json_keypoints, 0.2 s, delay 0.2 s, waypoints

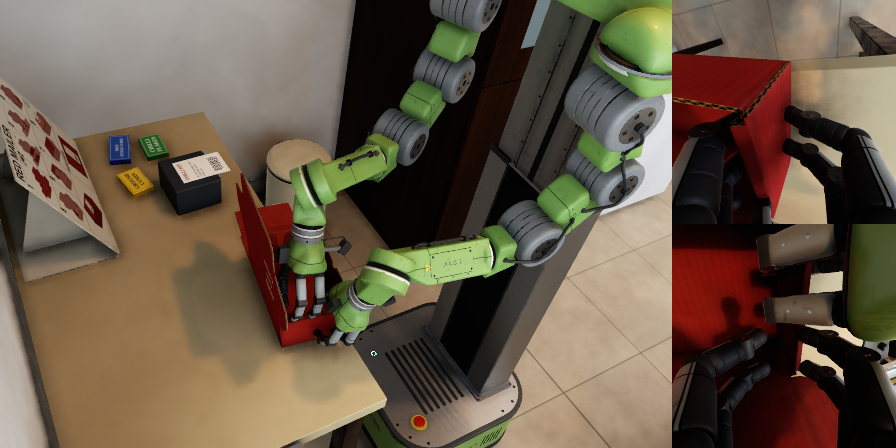R 547 68 88, 18 28 -94, 8 95 30, 27, tips 18 -23 146, 18 21 147, -18 23 146, -18 -22 146. L 500 100 30, 22 -31 -92, 18 94 -28, 4, tips 18 6 142, 18 -14 143, -18 -15 143, -18 5 143. Base. Camera 937 716 1062, -41 -59 -70, -87 47 11
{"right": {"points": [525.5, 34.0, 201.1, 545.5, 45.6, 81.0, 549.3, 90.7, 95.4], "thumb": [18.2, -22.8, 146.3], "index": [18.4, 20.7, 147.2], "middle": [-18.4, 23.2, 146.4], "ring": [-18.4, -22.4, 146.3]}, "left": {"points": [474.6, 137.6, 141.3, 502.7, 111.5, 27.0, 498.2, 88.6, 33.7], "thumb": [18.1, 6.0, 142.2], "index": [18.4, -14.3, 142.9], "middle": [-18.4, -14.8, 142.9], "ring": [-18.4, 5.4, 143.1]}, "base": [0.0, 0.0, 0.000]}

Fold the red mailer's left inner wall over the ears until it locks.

{"right": {"points": [524.6, 31.6, 194.8, 545.0, 48.6, 76.6, 547.1, 80.2, 86.2], "thumb": [18.1, -21.9, 146.4], "index": [18.4, 14.2, 144.4], "middle": [-18.4, 23.3, 146.4], "ring": [-18.4, -22.8, 145.8]}, "left": {"points": [473.4, 137.0, 137.4, 500.7, 108.6, 23.6, 497.0, 89.7, 29.2], "thumb": [18.0, -0.5, 139.4], "index": [18.4, -2.5, 138.1], "middle": [-18.4, 3.5, 133.5], "ring": [-18.4, -12.1, 134.1]}, "base": [0.1, 0.5, -0.001]}
